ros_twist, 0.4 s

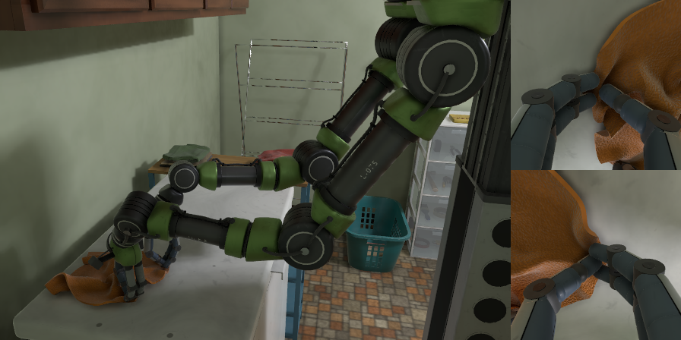R 643 61 871, -2 -2 -100, -74 -67 2, 0, tips 0 -3 145, 12 2 147, -12 3 146. L 668 198 869, -2 1 -100, 83 -56 -2, 1, tips 0 12 145, 12 -5 147, -12 -6 147. Base. Camera 225 953 1496, 18 -92 -36, -98 -20 2

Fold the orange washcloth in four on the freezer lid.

right_twist: {linear: {x: -0.002, y: 0.001, z: 0.019}, angular: {x: 0.00, y: 0.00, z: 0.00}}
right_gripper: {position: 0.045}
right_thumb: {thumb_x: 0.000, thumb_y: -0.084, thumb_z: 0.011}
right_index: {index_x: 0.000, index_y: 0.077, index_z: 0.009}
right_middle: {middle_x: 0.000, middle_y: 0.072, middle_z: 0.008}
left_twist: {linear: {x: 0.000, y: 0.000, z: 0.000}, angular: {x: 0.00, y: 0.00, z: 0.00}}
left_gripper: {position: 0.000}
left_thumb: {thumb_x: 0.000, thumb_y: 0.000, thumb_z: 0.000}
left_index: {index_x: 0.000, index_y: 0.000, index_z: 0.000}
left_middle: {middle_x: 0.000, middle_y: 0.000, middle_z: 0.000}
cmd_vel: {linear: {x: 0.000, y: 0.000}, angular: {z: 0.000}}
